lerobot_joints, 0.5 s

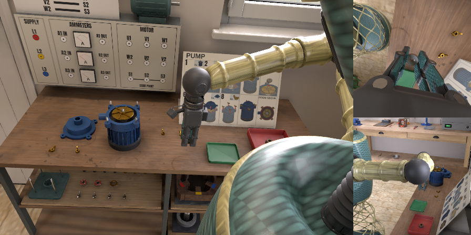R joints 108 41 71 127 96 76 13, 564 -81 81, 0 0 -100, 94 -35 0, 24. Torso joints 557. Base. Camera -17 257 693, 71 -35 -62, -38 -92 7
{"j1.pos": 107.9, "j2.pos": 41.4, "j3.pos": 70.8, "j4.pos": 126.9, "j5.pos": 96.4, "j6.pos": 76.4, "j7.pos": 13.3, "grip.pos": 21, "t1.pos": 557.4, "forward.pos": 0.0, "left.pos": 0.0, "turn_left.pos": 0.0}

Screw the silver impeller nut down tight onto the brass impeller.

{"j1.pos": 112.0, "j2.pos": 32.7, "j3.pos": 77.0, "j4.pos": 115.6, "j5.pos": 106.3, "j6.pos": 81.4, "j7.pos": 9.0, "grip.pos": 1, "t1.pos": 557.0, "forward.pos": 0.0, "left.pos": 0.0, "turn_left.pos": 0.0}
